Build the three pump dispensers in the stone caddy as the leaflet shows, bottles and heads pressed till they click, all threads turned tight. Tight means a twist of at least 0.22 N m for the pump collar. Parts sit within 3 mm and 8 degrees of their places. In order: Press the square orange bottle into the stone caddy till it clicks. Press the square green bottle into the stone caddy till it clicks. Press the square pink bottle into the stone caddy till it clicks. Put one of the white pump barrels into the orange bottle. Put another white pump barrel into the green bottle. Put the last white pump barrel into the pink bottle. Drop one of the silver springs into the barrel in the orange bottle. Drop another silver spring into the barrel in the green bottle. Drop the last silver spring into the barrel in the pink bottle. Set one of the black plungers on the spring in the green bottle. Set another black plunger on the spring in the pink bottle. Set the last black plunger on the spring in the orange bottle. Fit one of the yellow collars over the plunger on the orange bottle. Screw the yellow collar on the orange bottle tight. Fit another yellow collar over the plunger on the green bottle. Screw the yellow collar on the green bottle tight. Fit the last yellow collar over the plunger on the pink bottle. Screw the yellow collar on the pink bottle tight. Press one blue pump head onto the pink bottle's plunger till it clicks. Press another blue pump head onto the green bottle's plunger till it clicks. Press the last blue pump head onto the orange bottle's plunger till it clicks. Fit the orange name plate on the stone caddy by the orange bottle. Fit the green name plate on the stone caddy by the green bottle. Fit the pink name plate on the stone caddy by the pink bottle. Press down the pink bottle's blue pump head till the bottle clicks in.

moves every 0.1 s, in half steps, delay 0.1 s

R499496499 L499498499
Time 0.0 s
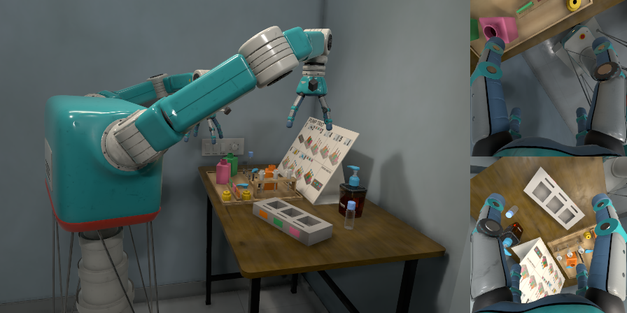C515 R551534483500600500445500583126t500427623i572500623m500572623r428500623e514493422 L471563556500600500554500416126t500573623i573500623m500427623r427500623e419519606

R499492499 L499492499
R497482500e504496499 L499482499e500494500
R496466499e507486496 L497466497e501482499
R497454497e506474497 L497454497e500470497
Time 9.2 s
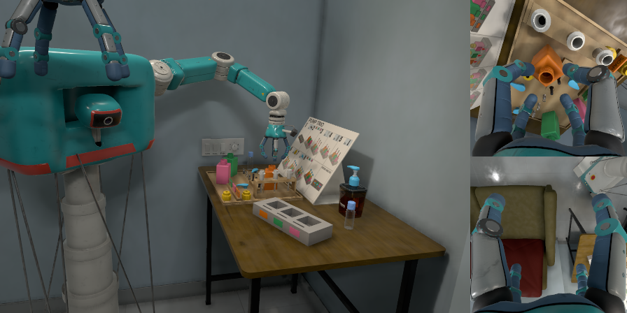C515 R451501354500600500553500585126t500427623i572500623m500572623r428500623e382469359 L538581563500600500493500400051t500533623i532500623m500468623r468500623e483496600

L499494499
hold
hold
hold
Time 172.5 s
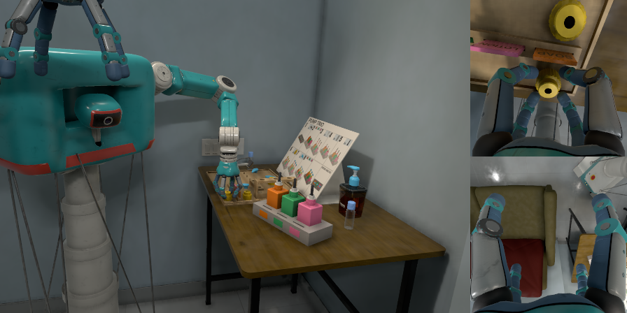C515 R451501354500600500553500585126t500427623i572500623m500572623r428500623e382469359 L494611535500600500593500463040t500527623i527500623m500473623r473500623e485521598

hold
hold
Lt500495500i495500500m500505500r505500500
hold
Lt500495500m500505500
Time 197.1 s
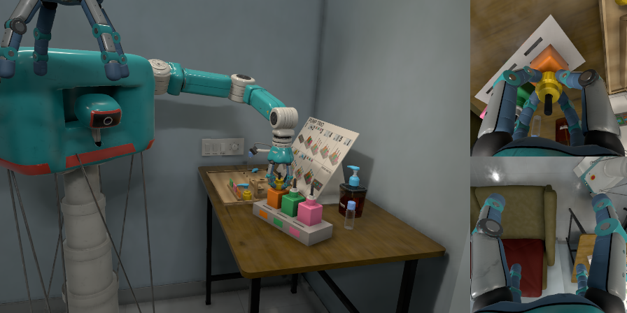C515 R451501354500600500553500585126t500427623i572500623m500572623r428500623e382469359 L536589505500600499439501579030t500522623i521500622m500478623r478500623e504516568

L499496501500472500500t500503500i503500500m500497500r497500500
L499496501500430500500t500506500i506500500m500494500r494500500
L499496501500402500500i506500500m500494500r494500500e501496499
L499496501500392500500m500496500r497500500
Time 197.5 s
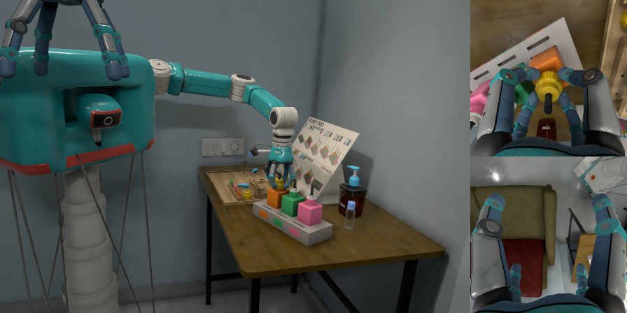C515 R451501354500600500553500585126t500427623i572500623m500572623r428500623e382469359 L536589505500600499410501544040t500527623i526500622m500473623r473500623e504516569

L499496501500394500500
L499498501500394500500i501500501
L499498501500392500500
L499498501500392500500
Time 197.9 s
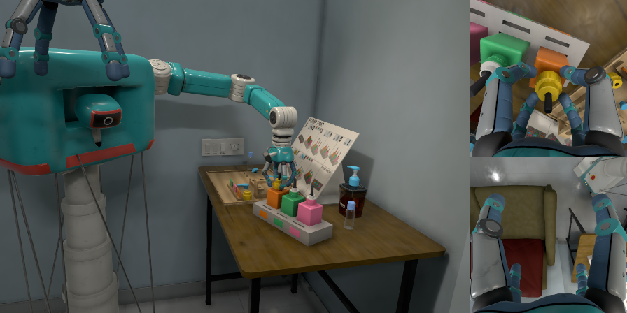C515 R451501354500600500553500585126t500427623i572500623m500572623r428500623e382469359 L536588505501600499406500465043t500528623i529500623m500472623r472500623e504516569

L499498501500392500500
L500498500500390500500
L500496500501392499500
L497496500501394499500
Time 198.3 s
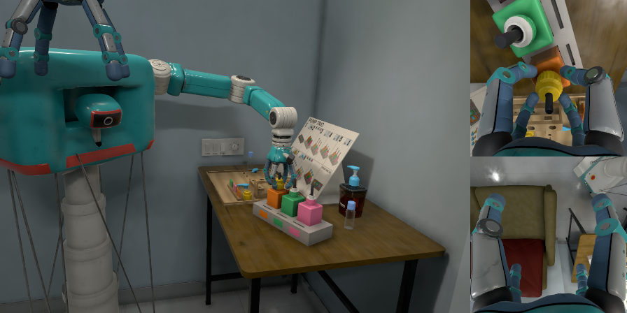C515 R451501354500600500553500585126t500427623i572500623m500572623r428500623e382469359 L536588505501600500462501408043t500528623i529500623m500472623r472500623e504518568

L497498500500392500500
L499498501500392500500
L499498501500392500500
L499498501501392499500
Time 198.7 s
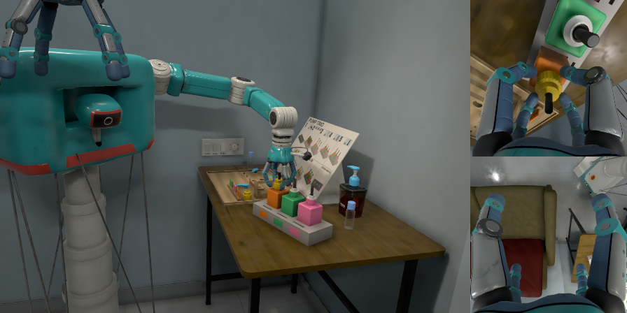C515 R451501354500600500553500585126t500427623i572500623m500572623r428500623e382469359 L536589505501600501541501409043t500528623i529500623m500472623r472500623e504519568

L500498500501392499500
L500496500499394499500
L499496501500392500500
L499498501500392500500
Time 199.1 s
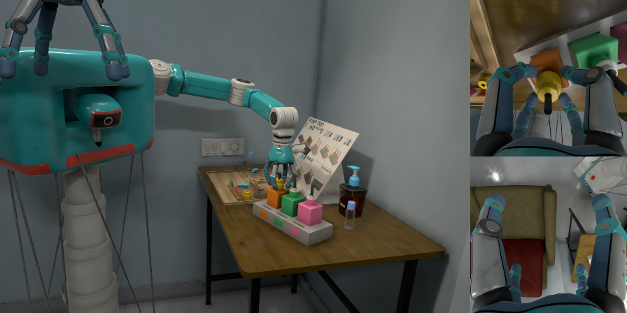C515 R451501354500600500553500585126t500427623i572500623m500572623r428500623e382469359 L536588505500600502595501468043t500528623i529500623m500472623r472500623e503520568

L497498500500392500500
L497498500500392500500
L499496499500392500500
L500496500500392500500
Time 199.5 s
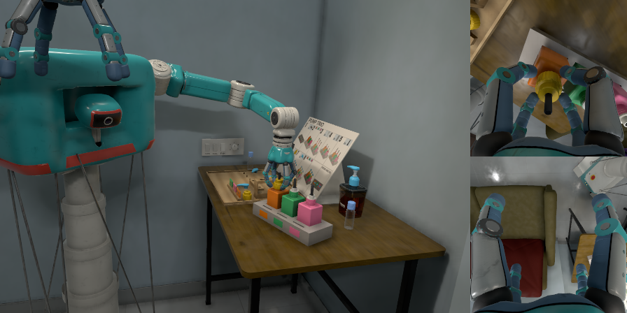C515 R451501354500600500553500585126t500427623i572500623m500572623r428500623e382469359 L536588505499600501588501548043t500528623i529500623m500472623r472500623e503522568

L499498501500418500500
L499498501500462500500
L499496501500490500500
hold
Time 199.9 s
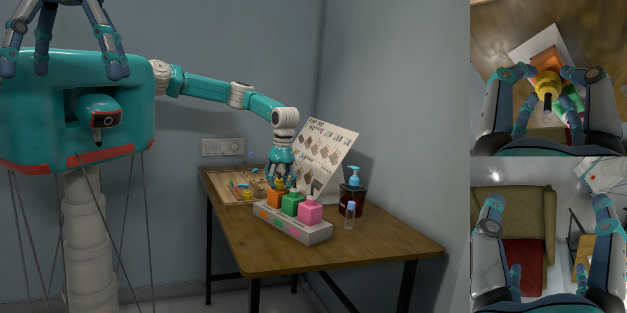C515 R451501354500600500553500585126t500427623i572500623m500572623r428500623e382469359 L536589505498600500564501577043t500528623i529500623m500472623r472500623e503523568

hold
L499498501
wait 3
Lt500495500i494500500m500505500r504500501
hold
Lt500495500i494500500m500505500r504500500
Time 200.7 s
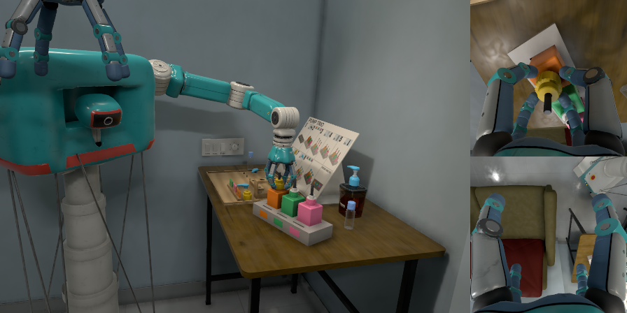C515 R451501354500600500553500585126t500427623i572500623m500572623r428500623e382469359 L536589505498600500564501577037t500525623i525500624m500475623r474500623e503523568

Lt500495500i494500500m500505500r506500500
Lt500495500i494500500m500505500r506500500
Lt500499500i499500500m500505500r505500500
L499498501t500495497i491500496m500507497r507500497
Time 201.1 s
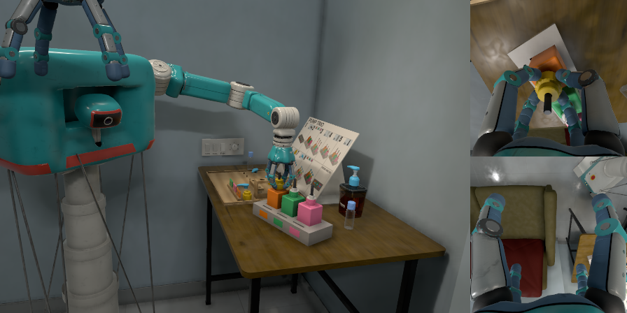C515 R451501354500600500553500585126t500427623i572500623m500572623r428500623e382469359 L536588505498600500564501577030t500522624i522500624m500478624r478500624e503523568

Lt500484492i476500487m500522488r522500488
Lt500479489i470500482m500528483r528500483
hold
L499500501501502499500
L499508501501504499500
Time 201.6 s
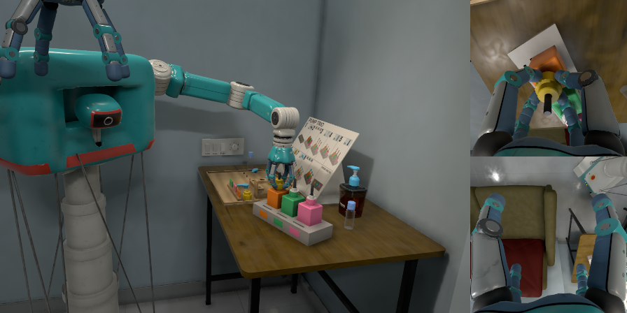C515 R451501354500600500553500585126t500427623i572500623m500572623r428500623e382469359 L536589505499600500564501577027t500520623i520500623m500479623r479500623e503523568

L499512501500530500500t500480489i470500482m500528483r528500483
L499512501500570503500t500477487i467500478m500531480r531500480
L499512501501598501500t500475485i465500475m500534477r534500477
L499512501500608500500t500474483i463500473m500535475r535500475e503492497
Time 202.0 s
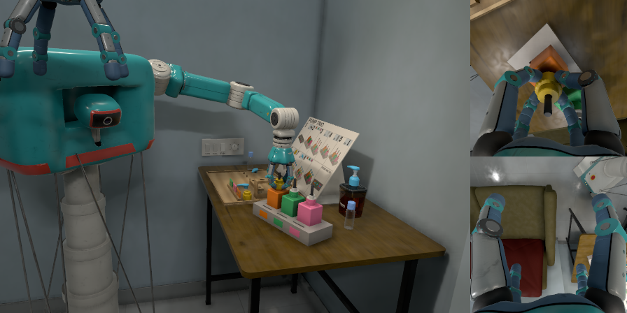C515 R451501354500600500553500585126t500427623i572500623m500572623r428500623e382469359 L536589505499600501587500550026t500520623i520500623m500480622r480500622e503522568

L497512503500608500500t500474484
L497512503500608500500
L497512503500608503500
L497510503500608503500
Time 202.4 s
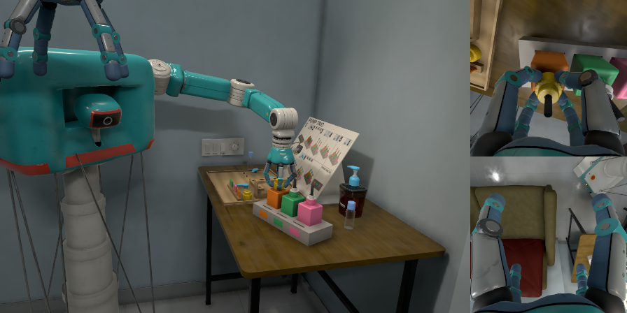C515 R451501354500600500553500585126t500427623i572500623m500572623r428500623e382469359 L536589505501600501596500471026t500519622i520500623m500480622r480500622e503520568

L497512503501608501500
L497512503500610500500
L497510503500610500500
L497512503501610501500
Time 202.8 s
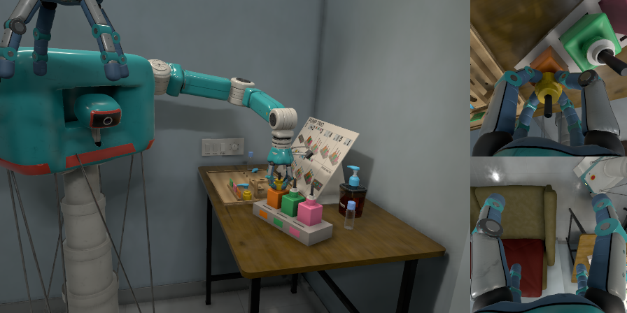C515 R451501354500600500553500585126t500427623i572500623m500572623r428500623e382469359 L536589505502600501544500410026t500519622i520500623m500480622r480500622e504519568

L499512504501608501500
L499510504500608503500
L499510504500608503500
L499512504500610500500
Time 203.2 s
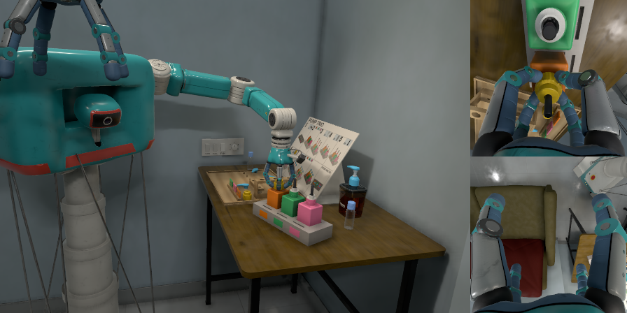C515 R451501354500600500553500585126t500427623i572500623m500572623r428500623e382469359 L536590505502600500466500406026t500519622i520500623m500480622r480500622e504518568

L499512504500610500500
L499510504501608501500
L499512504501610501500
L499512504500608500500e501494499
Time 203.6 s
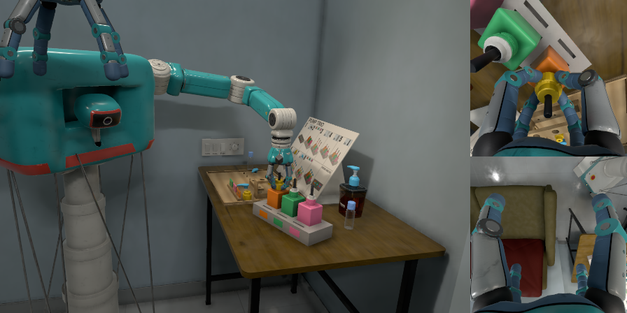C515 R451501354500600500553500585126t500427623i572500623m500572623r428500623e382469359 L536590505501600499408501461026t500519622i520500623m500480622r480500622e504517569

L499510504500598500500
L500510503501582501500
L500510503501566501500
L500510503500552500500
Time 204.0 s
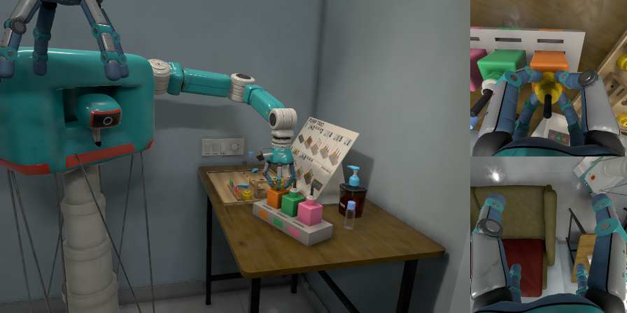C515 R451501354500600500553500585126t500427623i572500623m500572623r428500623e382469359 L536590505500600498404501528026t500519622i520500623m500480622r480500622e504516568

L500510503500542500500
L500510503501534501500
L500510503501522501500
hold
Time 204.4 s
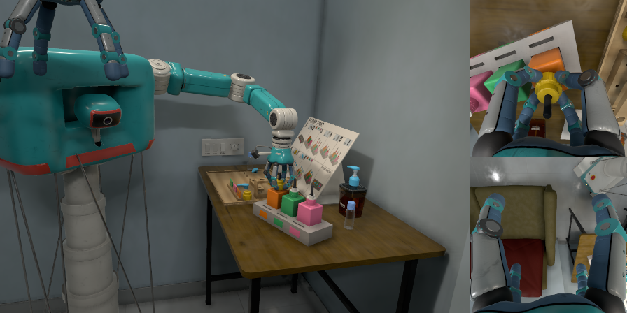C515 R451501354500600500553500585126t500427623i572500623m500572623r428500623e382469359 L536590505500600498415500552026t500520622i520500623m500480622r480500622e504516568

hold
L500504503t500480489i471500482m500528483r528500483
L500500503t500493497i489500496m500511496r511500496
L500498503t500501500i501500500m500499500r499500500
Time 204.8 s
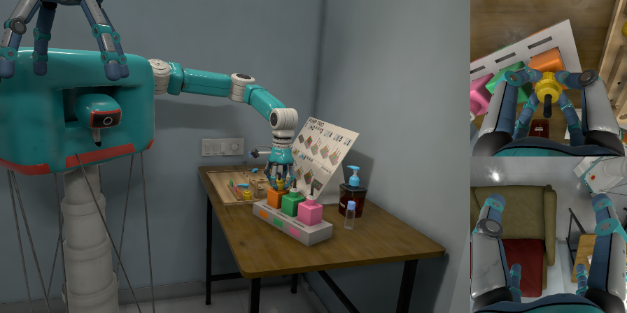C515 R451501354500600500553500585126t500427623i572500623m500572623r428500623e382469359 L536590505499600498416500554027t500520623i520500623m500479622r480500622e504516568

L499492504t500502500i501500500m500498500r498500500
L497474503t500503500i502500500m500497500r497500500
L499450501500500500500t500503500i502500500m500497500r496500500
L499422501500482500500t500512500i512500499m500488500r488500500
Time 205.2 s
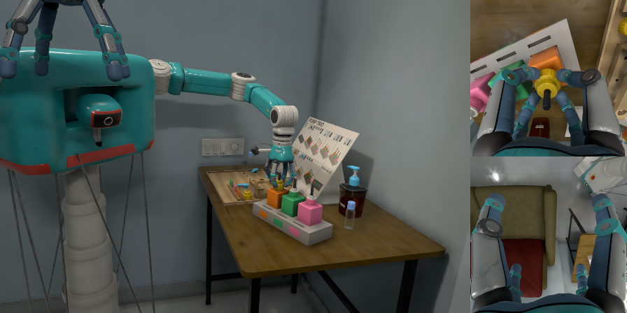C515 R451501354500600500553500585126t500427623i572500623m500572623r428500623e382469359 L536584505499600499416500554034t500524623i524500624m500476623r476500623e504513569

L497412511500458500500t500512500i513500499r488500500
L499436544500430500500
L502472578501408501500t500504500i505500500
L504504596500398503500m500498500
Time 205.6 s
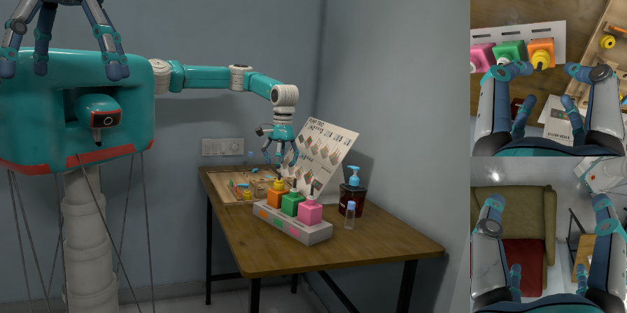C515 R451501354500600500553500585126t500427623i572500623m500572623r428500623e382469359 L536572514500600499400500508057t500535623i536500623m500465623r465500623e501506577

L504522599501396501500r499500500
L502528598501396501500
L505530598500396500500
L505530598500396500500
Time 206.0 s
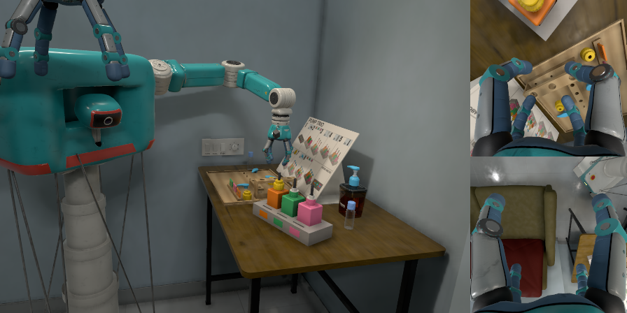C515 R451501354500600500553500585126t500427623i572500623m500572623r428500623e382469359 L538578536500600499425499434058t500536623i536500623m500464623r464500623e493503590

L502528598501398501500
L504528599501396501500
L504530596500398500500
L505530595501398499500
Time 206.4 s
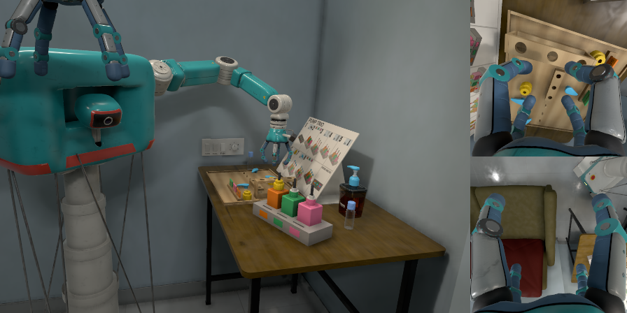C515 R451501354500600500553500585126t500427623i572500623m500572623r428500623e382469359 L539585558500600499494499400058t500536623i536500623m500464623r464500623e486500598

L505530595503398500500e482490516
L504536590500400500500e490498510
L505540581500408500500e494506506
L502542555500436500500
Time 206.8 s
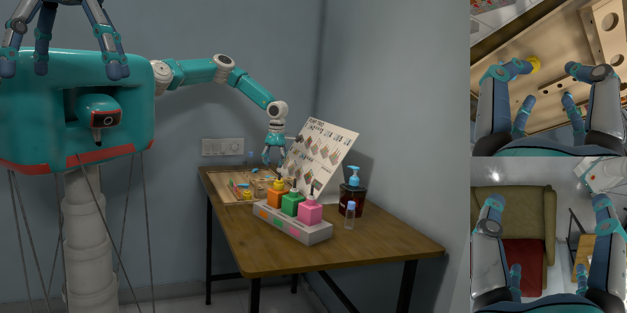C515 R451501354500600500553500585126t500427623i572500623m500572623r428500623e382469359 L540593578500600500564500423058t500536623i536500623m500464623r464500623e483500600

L502536527500466500500
L499520510501486499500
hold
hold
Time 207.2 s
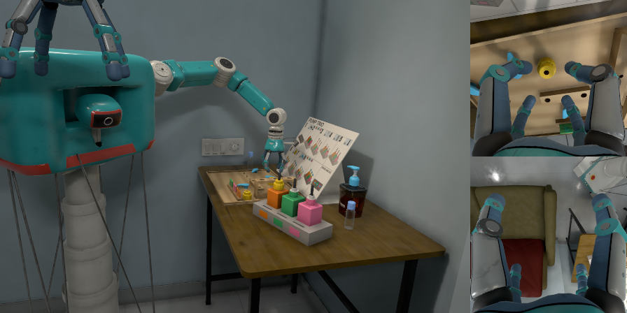C515 R451501354500600500553500585126t500427623i572500623m500572623r428500623e382469359 L540599581500600500576500435058t500536623i536500623m500464623r464500623e484502600

L500496500500502500500
hold
hold
hold
hold
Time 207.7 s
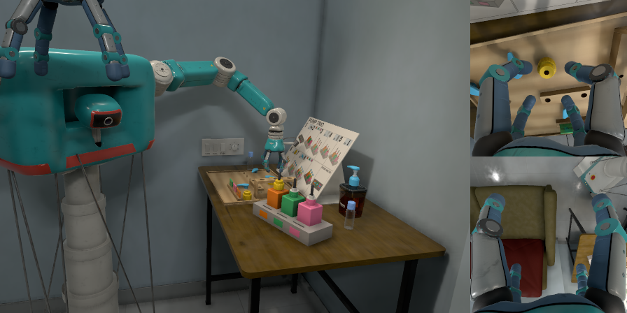C515 R451501354500600500553500585126t500427623i572500623m500572623r428500623e382469359 L540598581500600500575500434058t500536623i536500623m500464623r464500623e484502600

hold
L499498499
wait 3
L499514504t500495500i495500500m500505500r504500500
L496534507
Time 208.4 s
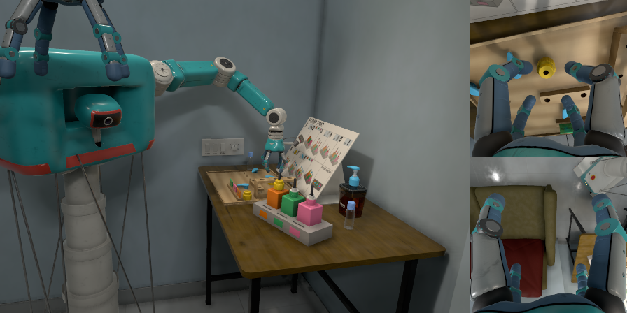C515 R451501354500600500553500585126t500427623i572500623m500572623r428500623e382469359 L540599581500600500575500434058t500536623i536500623m500464623r464500623e484503600

L496548507t500495500i495500500m500505500r504500500
L497550506t500495500i495500500m500505500r504500500
L500540503t500496500i495500500m500505500r504500500
L499528501t500496500i495500500m500505500r504500500
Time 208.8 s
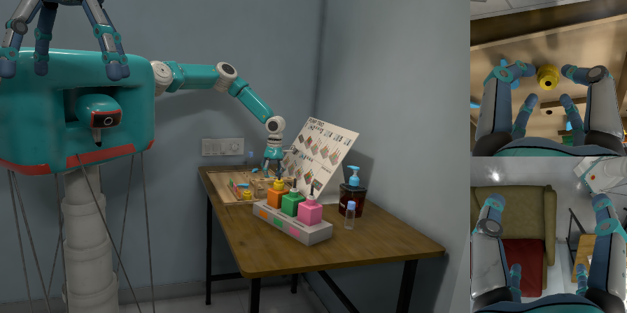C515 R451501354500600500553500585126t500427623i572500623m500572623r428500623e382469359 L540609582500600500575500434045t500529623i530500623m500470623r469500623e486510598

L499512501t500496500i495500500m500505500r504500500
L499502501t500496500i495500500m500505500r504500500
Lt500496500i495500500m500505500r504500500
Lt500496500i495500500m500505500r504500500
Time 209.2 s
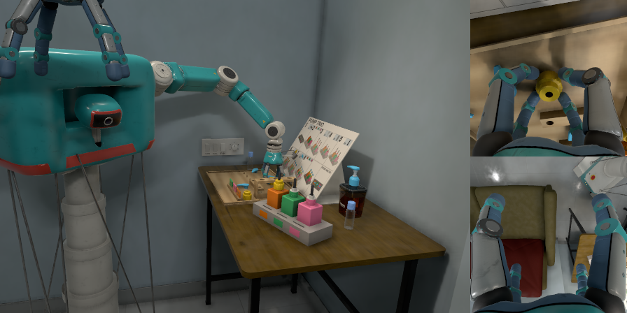C515 R451501354500600500553500585126t500427623i572500623m500572623r428500623e382469359 L540612582500600500575500434034t500524623i524500623m500476623r474500623e486511598

Lt500496500i495500500m500505500r504500500
Lt500501500i495500500m500501500r504500500
Lt500499500i499500500m500502500r500500501
Lt500491496i488500494m500514494r511500495
Lt500482492i477500487m500525487r523500488
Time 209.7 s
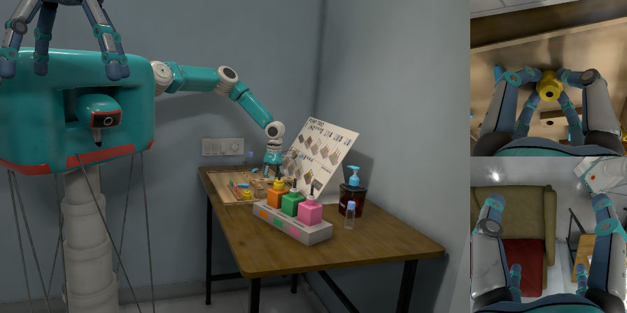C515 R451501354500600500553500585126t500427623i572500623m500572623r428500623e382469359 L540612582500600500575500434031t500522623i521500624m500478624r476500623e486511598

Lt500480490i473500484m500528484r527500485
Lt500481490i474500485m500527484
hold
L500494500500498500500t500480489i473500484m500528483r526500485
L500476500500492500500i473500483m500529482
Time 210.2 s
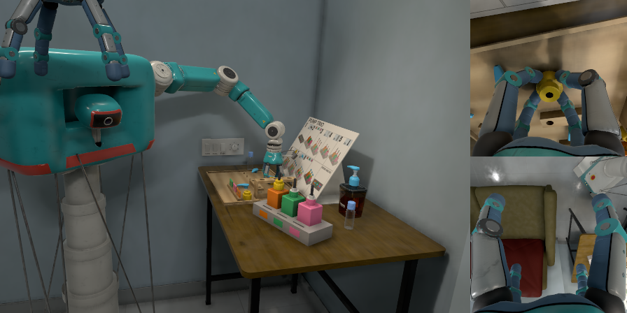C515 R451501354500600500553500585126t500427623i572500623m500572623r428500623e382469359 L540612582500600500575500434027t500520623i519500622m500480623r479500622e486511598

L499452499500482500500r527500484
L497428489500464500500t500479488i472500482m500530481r528500483
L500412475500446500500
L502418446499436501500i471500482
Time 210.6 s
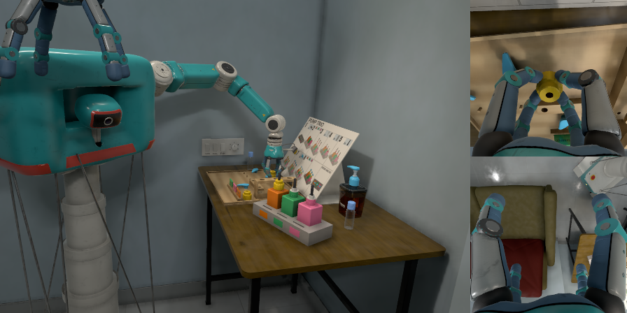C515 R451501354500600500553500585126t500427623i572500623m500572623r428500623e382469359 L540600580500600500587500451027t500520623i519500622m500480623r479500622e484502600

L504432419499434501500
L505444407500432500500
L506452402500432500500
L506454400499430501500
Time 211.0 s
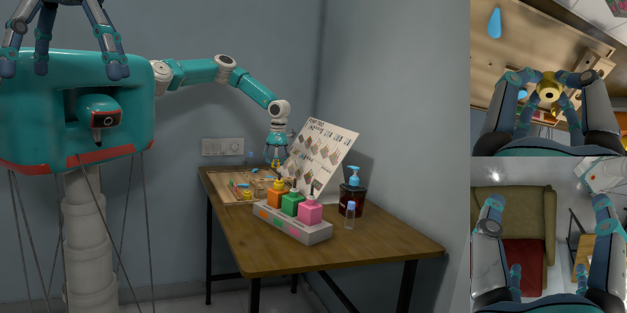C515 R451501354500600500553500585126t500427623i572500623m500572623r428500623e382469359 L541586562500600500600500499026t500520622i519500622m500480623r479500622e487499597

L505454401499432501500
L505454398500432500500
L505454401501432501500
L506454400499432501500
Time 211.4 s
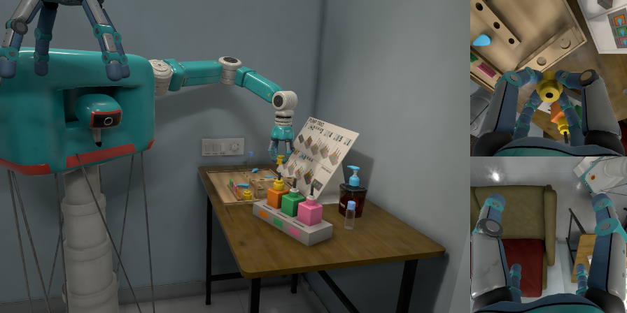C515 R451501354500600500553500585126t500427623i572500623m500572623r428500623e382469359 L542577540500600500587500549026t500520622i519500622m500480623r479500622e494501588

L506454402500432500500e536502443
L506454402500432500500e536494435
L506454400500432500500e535498430
L506454400500432500500e532502425
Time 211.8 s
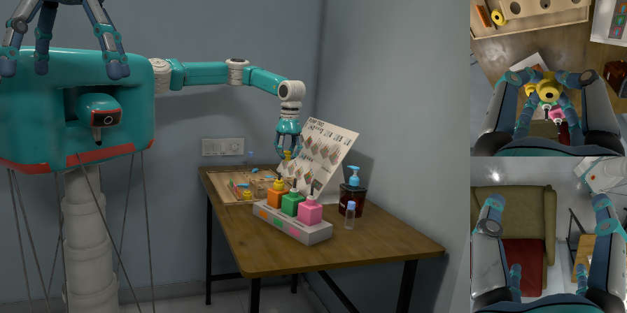C515 R451501354500600500553500585126t500427623i572500623m500572623r428500623e382469359 L544567518500600500552500585026t500520622i519500622m500480623r479500622e502501574

L505456401500432500500e529496419
L505470404500434500500
L506486411500440500500
L504512445500460500500
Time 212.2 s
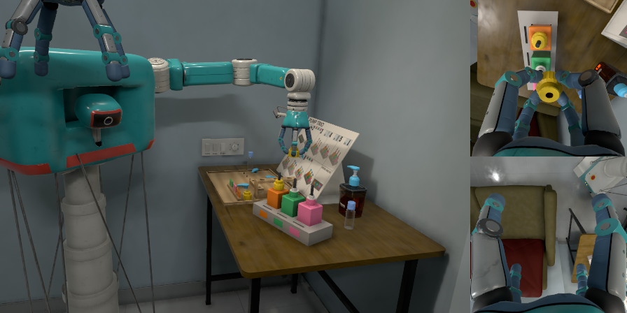C515 R451501354500600500553500585126t500427623i572500623m500572623r428500623e382469359 L546560496500600500504500600026t500520622i519500622m500480623r479500622e508502555

L501528479499478499500
L497520497
hold
L499498501500500500500
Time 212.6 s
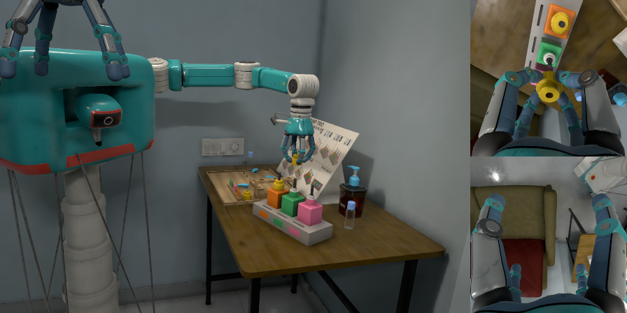C515 R451501354500600500553500585126t500427623i572500623m500572623r428500623e382469359 L546564491500600500489500599026t500520622i519500622m500480623r479500622e508504553

hold
hold
L499496501
hold
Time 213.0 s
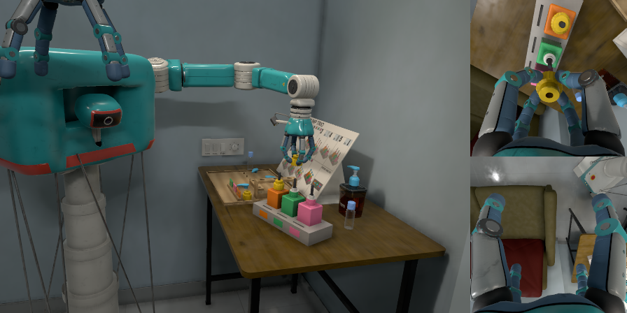C515 R451501354500600500553500585126t500427623i572500623m500572623r428500623e382469359 L546564491500600500489500599026t500520622i519500622m500480623r479500622e508504553

L499494501
hold
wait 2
L497500503499500501500
L499504504
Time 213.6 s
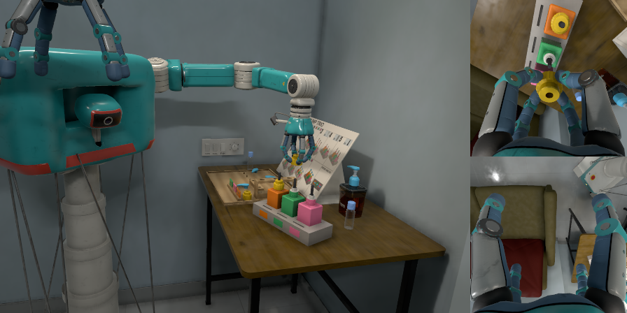C515 R451501354500600500553500585126t500427623i572500623m500572623r428500623e382469359 L546564491500600500489500599026t500520622i519500622m500480623r479500622e508504553

L499516504i472500482m500531480
L499526501
L497532500
L499534501
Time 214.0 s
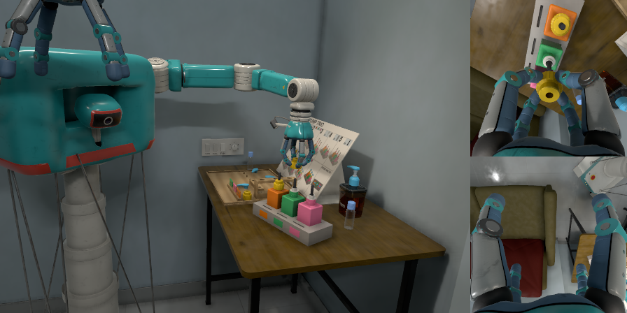C515 R451501354500600500553500585126t500427623i572500623m500572623r428500623e382469359 L546569491499600500489500599026t500520622i519500622m500480623r479500622e508506553

L499536501
L499534501
L500534500
L500534500
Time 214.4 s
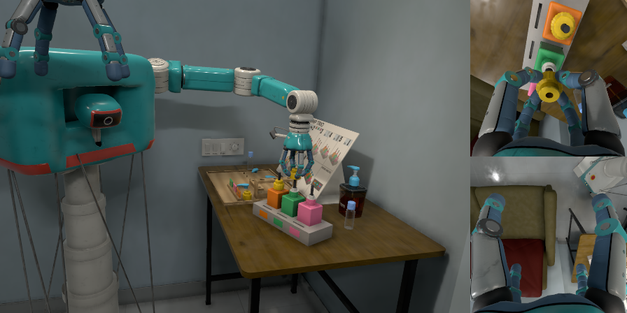C515 R451501354500600500553500585126t500427623i572500623m500572623r428500623e382469359 L546577491499600500489500599026t500520622i519500622m500480623r479500622e508511552

L499532501
L499526501
L499514501
hold
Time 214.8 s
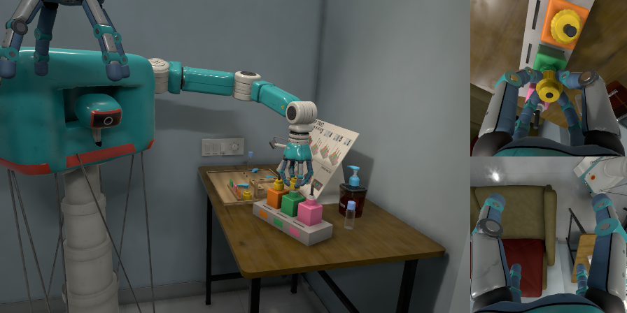C515 R451501354500600500553500585126t500427623i572500623m500572623r428500623e382469359 L546584491499600500489500599026t500520622i519500622m500480623r479500622e508514551

hold
L497498500
L496500499
hold
